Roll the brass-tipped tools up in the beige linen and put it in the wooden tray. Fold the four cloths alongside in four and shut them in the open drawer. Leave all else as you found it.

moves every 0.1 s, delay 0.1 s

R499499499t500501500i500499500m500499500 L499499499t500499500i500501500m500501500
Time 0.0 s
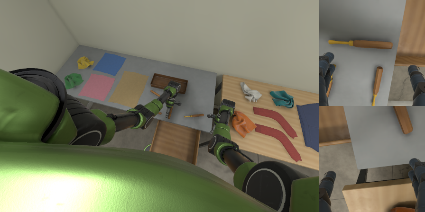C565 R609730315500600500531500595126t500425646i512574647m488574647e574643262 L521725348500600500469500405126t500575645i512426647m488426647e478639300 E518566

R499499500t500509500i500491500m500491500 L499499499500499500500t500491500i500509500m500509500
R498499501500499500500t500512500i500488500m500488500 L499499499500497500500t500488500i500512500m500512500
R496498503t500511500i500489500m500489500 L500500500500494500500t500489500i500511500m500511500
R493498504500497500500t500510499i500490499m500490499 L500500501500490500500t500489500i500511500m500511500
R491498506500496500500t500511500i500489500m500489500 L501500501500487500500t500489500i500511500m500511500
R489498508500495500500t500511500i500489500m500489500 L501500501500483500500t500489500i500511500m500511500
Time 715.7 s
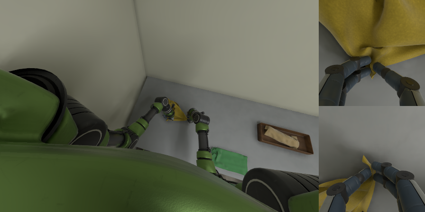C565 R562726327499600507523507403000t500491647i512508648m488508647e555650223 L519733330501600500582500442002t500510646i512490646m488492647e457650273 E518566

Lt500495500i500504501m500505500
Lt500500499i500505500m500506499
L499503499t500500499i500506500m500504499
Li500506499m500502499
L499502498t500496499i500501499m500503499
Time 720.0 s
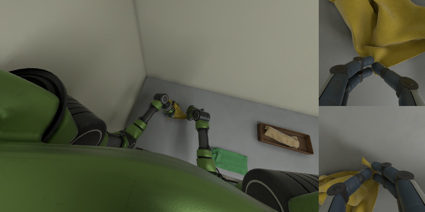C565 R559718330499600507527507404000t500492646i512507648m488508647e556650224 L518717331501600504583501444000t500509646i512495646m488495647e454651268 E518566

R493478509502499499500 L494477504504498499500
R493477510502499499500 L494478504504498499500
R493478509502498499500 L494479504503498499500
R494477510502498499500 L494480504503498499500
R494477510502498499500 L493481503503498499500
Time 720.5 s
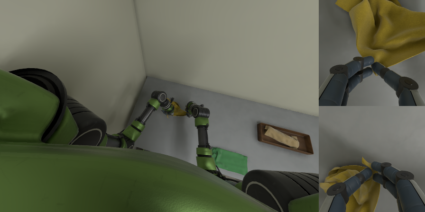C565 R557710334501600509529509405000t500492646i512507648m488508647e556651226 L516709333503600508585502447000t500509646i512495646m488495647e452651265 E518566

R494477510502499499500 L493481504503498499500
R494477509502499499500 L493481504504499499500
R494477509 L494480504504499499500
R493477509501499499500 L494480503504499499500
R494476509502499498500 L495479503503498499500
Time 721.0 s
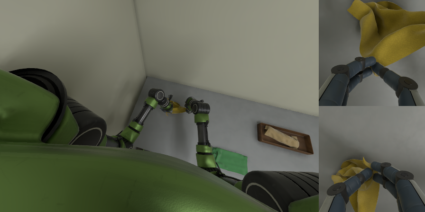C565 R554700338502599512531511405000t500492646i512507648m488508647e556651228 L513701335504599514586503449000t500508645i512498645m488495647e451651263 E518566

R494476509502498498500 L495478503503498499500
R494476508 L495477503503498499500
R494476508502499499500 L495477503503498499500
R494476507502499499500 L495477503503498499500
R494476507502499499500 L495476503
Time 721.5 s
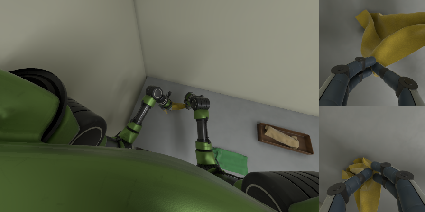C565 R552691342504599515533512406000t500492646i512507648m488508647e556651232 L511691336505598518587504451000t500508645i512498645m488495647e450651262 E518566

R494476507502499499500 L495476503502498499500
R494476507502499499500 L496476503502498499500
R495476507503499499500 L496476503503498499500
R495476508 L496476503503499499500
R495476507502499499500 L495476502503498499500
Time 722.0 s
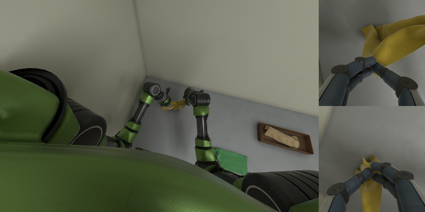C565 R550681346505598518534515407000t500492646i512507648m488508647e556651235 L510681338506597522588504454000t500508645i512498645m488495647e450651262 E518566

R495475507502499499500 L495476502502498499500
R495475506502499499500 L496476502502498499500
R495475507503499500500 L496475503503499499500
R495476506503499500500 L496476502503499499500
R495476506503499499500 L496476502503499499500
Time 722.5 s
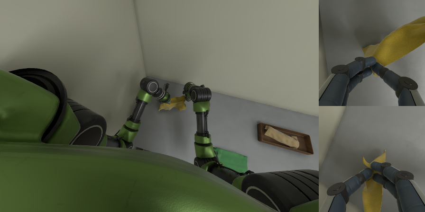C565 R548670350506597522536518408000t500492646i512507648m488508647e556650241 L508670340508596526590505456000t500508645i512498645m488495647e451651263 E518566

R495476506502499499500 L497476502502498499500
R495477505502499499500 L497477502502498499500
R496480504 L497480502502498499500
R497484503 L497485501
R498489502501499500500 L498489500
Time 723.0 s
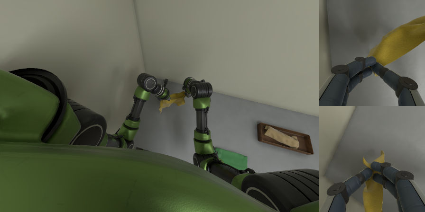C565 R546661352507597524537520409000t500492646i512507648m488508647e555649245 L507662341508595529591505458000t500507645i512498645m488494647e452651265 E518566

R499494500
hold
hold
hold
hold
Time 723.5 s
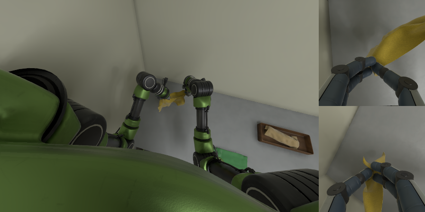C565 R546659352507597525538520410000t500492646i512507648m488508647e555649246 L506660341508595529591505458000t500507645i512498645m488494647e452651266 E518566

L500499499501500499500
hold
hold
L500500499500500500500
hold
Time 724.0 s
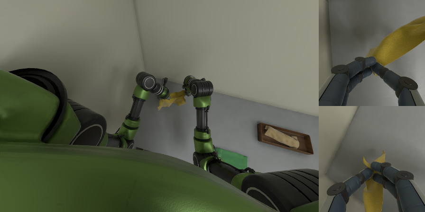C565 R546659352507597525538520410000t500492646i512507648m488508647e555649246 L506660341509595530591504458000t500507645i512498645m488494647e452651266 E518566

hold
hold
hold
hold
hold
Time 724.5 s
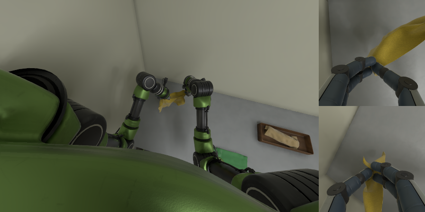C565 R546659352507597525538520410000t500492646i512507648m488508647e555649246 L506660341509595529591504458000t500507645i512498645m488494647e452651266 E518566

hold
hold
hold
hold
hold
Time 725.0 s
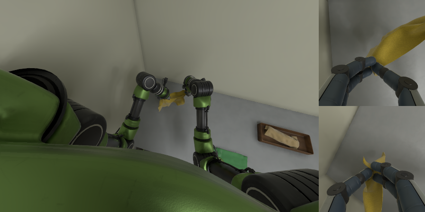C565 R546659352507597525538520410000t500492646i512507648m488508647e555649246 L506660341509595529591504458000t500507645i512498645m488494647e452651266 E518566

hold
hold
hold
hold
hold
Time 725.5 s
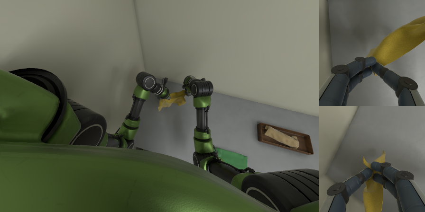C565 R546659352507597525538520410000t500492646i512507648m488508647e555649246 L506660341509595529591504458000t500507645i512498645m488494647e452651266 E518566

hold
hold
hold
hold
hold
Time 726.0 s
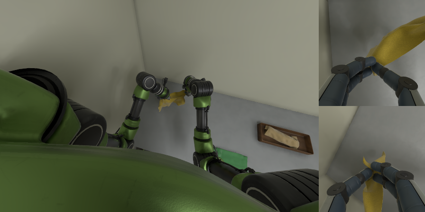C565 R546659352507597525538520410000t500492646i512507648m488508647e555649246 L506660341509595529591504458000t500507645i512498645m488494647e452651266 E518566

hold
hold
hold
hold
hold
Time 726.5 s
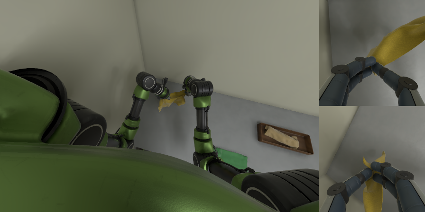C565 R546659352507597525538520410000t500492646i512507648m488508647e555649246 L506660341509595529591504458000t500507645i512498645m488494647e452651266 E518566

hold
hold
hold
hold
hold
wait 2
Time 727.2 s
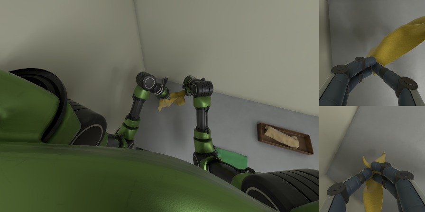C565 R546659352507597525538520410000t500492646i512507648m488508647e555649246 L506660341509595529591504458000t500507645i512498645m488494647e452651266 E518566

hold
hold
hold
hold
hold
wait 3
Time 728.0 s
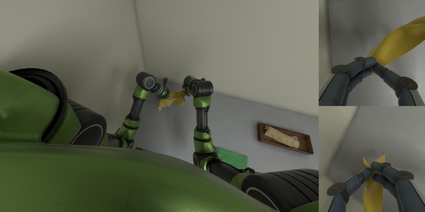C565 R546659352507597525538520410000t500492646i512507648m488508647e555649246 L506660341509595529591504458000t500507645i512498645m488494647e452651266 E518566

hold
hold
hold
hold
hold
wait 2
